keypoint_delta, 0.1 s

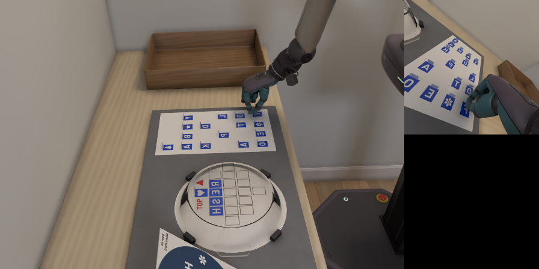R 125 717 987, -7 100 1, -99 -7 10, 0, tips 15 41 124, 16 53 126, 7 44 71, -10 40 63, -21 39 57. Base. Camera 750, -3 63 77, 100 4 0

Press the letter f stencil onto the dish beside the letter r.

R496473489499499501499499501t501508498i501492498m500500498r500500498l500500498 B500500500
